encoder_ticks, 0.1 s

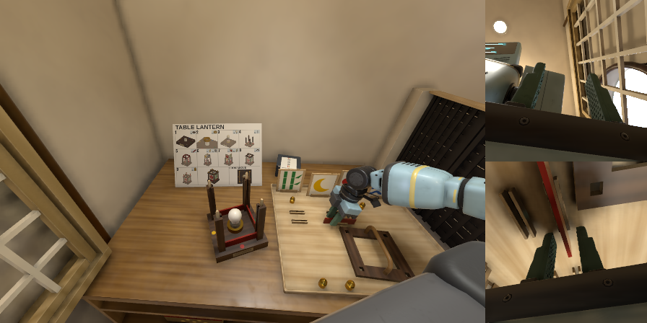R joints 86 72 -102 86 98 -60 120, 421 -482 884, 5 18 -98, -94 34 1, 27. L joints -45 -2 2 117 2 88 6, 118 266 1051, 48 5 88, 4 100 -7, 52. Torso joints 512. Base. Camera 104 -26 1455, 78 -25 -57, -30 -95 0
3021,2872,890,3027,3162,1365,3410,27,1535,2028,2071,3381,2069,3049,2121,52,512,0,0,2048

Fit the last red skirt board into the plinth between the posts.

3021,2872,890,3027,3162,1365,3410,3,1535,2028,2071,3381,2069,3049,2121,52,512,0,0,2048
